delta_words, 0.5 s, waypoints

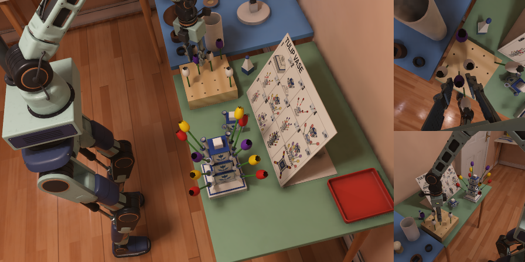R -148 1120 1093, 1 100 1, 84 0 -55, 38. Base. Camera 1212, -11 82 56, 99 13 0

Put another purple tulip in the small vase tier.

R up 2 close 16
